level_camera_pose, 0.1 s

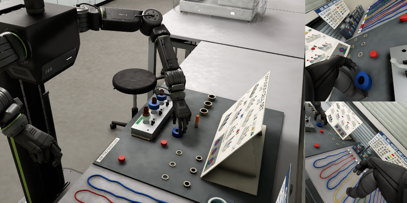R -274 576 598, 0 100 0, 99 0 -16, 42, tips 13 12 105, 20 66 105, 5 67 105, -8 33 55, -18 33 50. L 124 755 987, 0 100 0, -34 0 94, 58, tips 13 -3 105, 20 -74 106, 5 -74 105, -8 -34 55, -18 -32 50. Base. Camera 1602, 1 54 84, 100 -3 0
R432644399500600500599500484042t500500500i500500500m500500500r500500500l500500500 L531689497500600500466500594058t500500500i500500500m500500500r500500500l500500500 B500500500

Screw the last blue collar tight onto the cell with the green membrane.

Rt500501500r500500499 L531694497500600500466500594050t500491500i500504500m500505499r500500498l500499499
